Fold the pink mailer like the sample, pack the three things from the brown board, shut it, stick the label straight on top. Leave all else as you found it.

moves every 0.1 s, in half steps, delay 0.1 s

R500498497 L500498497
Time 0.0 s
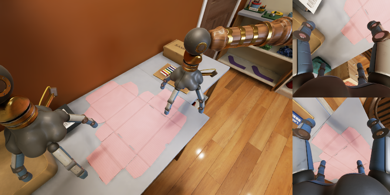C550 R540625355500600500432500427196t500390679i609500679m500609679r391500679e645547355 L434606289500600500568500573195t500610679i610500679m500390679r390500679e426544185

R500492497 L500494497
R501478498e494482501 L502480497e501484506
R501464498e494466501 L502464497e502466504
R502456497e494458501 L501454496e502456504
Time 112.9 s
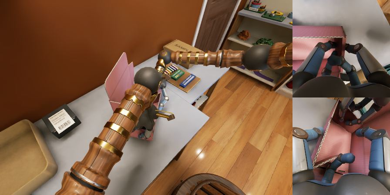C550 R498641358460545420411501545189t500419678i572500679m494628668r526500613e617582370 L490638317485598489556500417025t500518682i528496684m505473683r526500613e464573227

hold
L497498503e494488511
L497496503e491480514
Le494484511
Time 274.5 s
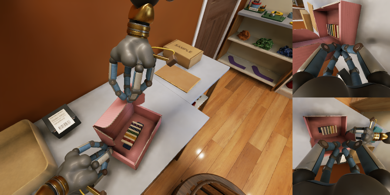C550 R485583323480591463407470477014t500483679i516500679m500517678r479499680e595514390 L459634295537563569541555427010t500515679i515500679m500485679r485499679e471572151

R497464503e496478498 Le493494510
R497464503e494482500
R499476501 Lm489501498
Rr501500500
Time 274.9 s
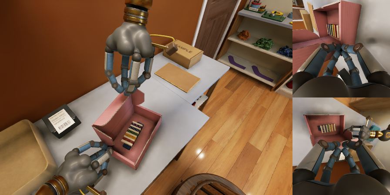C550 R484575324480591463407470477014t500483679i516500679m500517678r482500679e594510390 L459634295537563568541555427010t500515679i515500679m500485679r485499679e470571151

R501498501 Lm489502498r499500500
Lr499500501
Lm491503499
R503500500 Lr499500501
hold
R503502500 Li494509498m491503499
Li494509498
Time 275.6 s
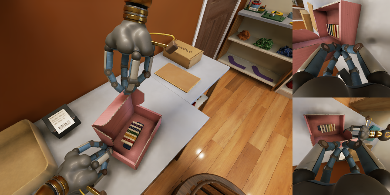C550 R484575324480591463407470477014t500483679i516500679m500517678r483500679e594509390 L459634295537563569541555427011t500515679i515501679m499484679r486500679e470571151

Li494509497m492503499r498500501
Lm492504498
Li495508497m493504498r500501500
R493506504
R465524516 Li495508497r501500499
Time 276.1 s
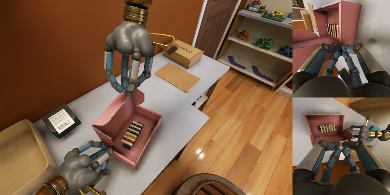C550 R483575324480591463407470477014t500483679i516500679m500517678r483500679e593510390 L459633295537563569541555427011t500515679i515501679m499485679r484500679e470571151

R438540527500502500500e454528480
R428548534e446526474 Lm494504498
R434544531
R452538522501504501500 Li494507497
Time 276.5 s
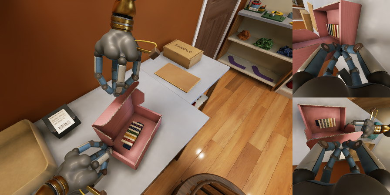C550 R472582329481591463407471478014t500483679i516500679m500517678r483500679e585514386 L458633295537563569541555427010t500515679i515501679m499485679r485500679e470571151

R473532514 Lm494504498
R491524505
R506518500
R511514498 Li493506496
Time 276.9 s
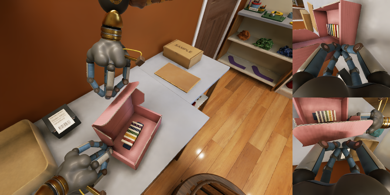C550 R464590332480591463407471479014t500483679i516500679m500517678r483500679e580519383 L458634295537563569541555427011t500515679i515501679m499485679r485500679e470571151

R516514494
R529510484e517502509
R541508479e522502512 Lm495504498
R543510476e529504514 Lm495505498
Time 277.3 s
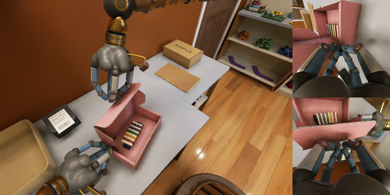C550 R468593330479591464407470479013t500485678i516500679m500517678r483500679e583520385 L458634295537563569541555428011t500515679i516501679m499485679r485500679e470571151

R543512476e524506511 Li493506497m495505498
R543516476t500497501e522510509 Li492505497
R543518476t500497502e522508509
R542522478t500496502e521510508
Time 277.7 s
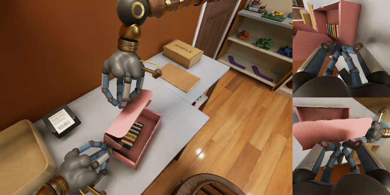C550 R477595325479591464407470479012t500485678i516500679m500517678r483500679e589521388 L458634295537563569541555428011t500515679i516501679m499485679r485500679e470571151

R539526480e520514506 Li492505496
R539528480t500496502e518518505
R538532482e518518505
R533534483t500496502e518518505 Lm496506498
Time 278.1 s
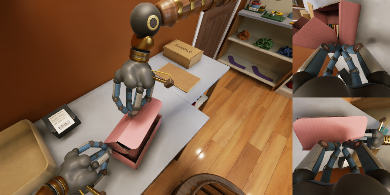C550 R486601320479591464407470479013t500484678i516500679m500517678r483500679e594523389 L458634294537563569541555427011t500515679i515500679m499484679r485500679e470571151

R532534484e517520504 Lm496506497
R527534486t500497502e513520502
R523530490e508516500 Lm496506497
R516518494 Li492505495
